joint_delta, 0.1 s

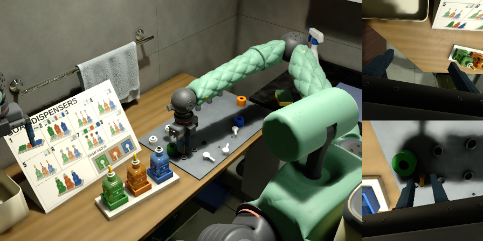R joints 108 33 -102 123 -79 81 -104, 587 -12 865, 0 0 -100, 21 -98 1, 32. L joints 137 76 -106 105 -71 115 -148, 598 557 1137, 0 0 -100, 0 -100 0, 110. Torso joints 462. Camera -268 643 1776, 64 -48 -59, -60 -80 -1

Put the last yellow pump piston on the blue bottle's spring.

R500499501500501501500493
